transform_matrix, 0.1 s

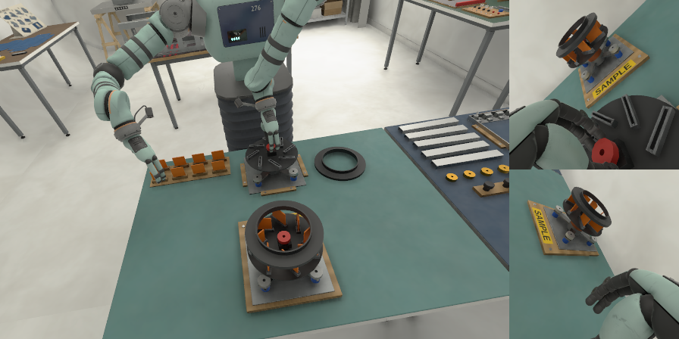R 529 -334 172, 0 0 -100, 87 49 0, 42, tips 13 12 104, 20 66 105, 6 67 105. L 415 4 115, -1 1 -100, -98 -21 0, 25, tips 14 -20 105, 21 -58 106, 4 -57 106. Base. Camera 1099 -88 644, -74 3 -67, 13 99 -10
right matrix: -0.488 0.873 -0.001 0.529 0.873 0.488 0.001 -0.334 0.001 0.000 -1.000 0.172; gripper: 0.042; thumb: 0.013 0.012 0.104; index: 0.020 0.066 0.105; middle: 0.006 0.067 0.105
left matrix: 0.208 -0.978 -0.005 0.415 -0.978 -0.208 0.005 0.004 -0.006 0.004 -1.000 0.115; gripper: 0.025; thumb: 0.014 -0.020 0.105; index: 0.021 -0.058 0.106; middle: 0.004 -0.057 0.106
base: 0.000 0.000 0.000

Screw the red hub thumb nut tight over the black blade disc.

right matrix: -0.488 0.873 -0.001 0.529 0.873 0.488 0.000 -0.334 0.000 -0.001 -1.000 0.172; gripper: 0.041; index: 0.020 0.067 0.105; middle: 0.006 0.066 0.105
left matrix: 0.360 -0.933 -0.002 0.416 -0.933 -0.360 0.005 0.004 -0.005 0.000 -1.000 0.115; gripper: 0.031; thumb: 0.014 -0.016 0.105; index: 0.021 -0.062 0.106; middle: 0.004 -0.061 0.106
